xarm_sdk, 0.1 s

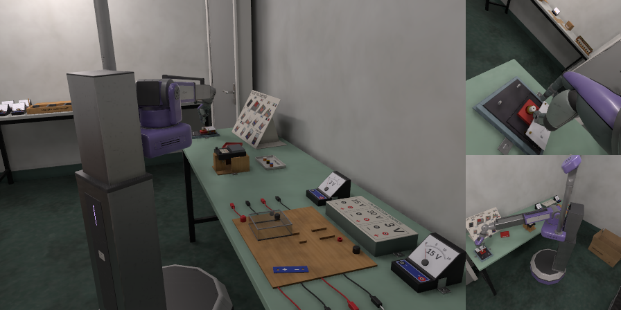R 703 504 91, 0 0 -100, 36 93 0, 10, tips 15 27 122, 15 68 123, 7 36 87, -8 31 78, -19 32 70. Base. Camera -777 -1274 606, 67 68 -31, 71 -71 -4
arm.set_servo_cartesian([703.2, 503.8, 90.9, -179.8, -0.1, 159.0])
arm.set_gripper_position(88)
arm.move_thumb(14.7, 27.2, 122.1)
arm.move_index(15.0, 67.7, 122.6)
arm.move_middle(6.7, 36.1, 86.9)
arm.move_ring(-8.4, 31.4, 78.0)
arm.move_little(-18.5, 32.3, 69.9)
base.move(0.0, 0.0, 0.0)

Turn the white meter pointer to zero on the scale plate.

arm.set_servo_cartesian([702.7, 505.1, 90.4, -180.0, 0.1, 145.1])
arm.set_gripper_position(90)
arm.move_thumb(14.9, 27.8, 122.1)
arm.move_index(14.5, 67.7, 122.6)
arm.move_middle(6.6, 36.2, 87.1)
arm.move_ring(-9.2, 31.4, 77.2)
arm.move_little(-18.3, 32.5, 70.3)
base.move(0.1, 0.1, 0.0)
